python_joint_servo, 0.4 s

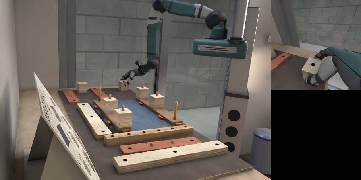R joints 5 70 111 -54 54, 599 -14 60, 46 45 -77, 70 -71 0, 62, tips 15 8 124, 24 85 125, 6 85 125. Torso joints 805. Base. Camera -51 1488 414, 34 -91 -24, -93 -36 5
arm.servo_j([0.093, 1.230, 1.944, -0.943, 0.941])
arm.gripper.move(0.062)
arm.move_thumb(0.015, 0.008, 0.124)
arm.move_index(0.024, 0.085, 0.125)
arm.move_middle(0.006, 0.085, 0.125)
torso.move(0.805)
base.move(0.000, 0.000, 0.000)

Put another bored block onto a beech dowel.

arm.gripper.move(0.049)
arm.move_thumb(0.015, 0.014, 0.124)
arm.move_index(0.024, 0.077, 0.125)
arm.move_middle(0.006, 0.078, 0.125)
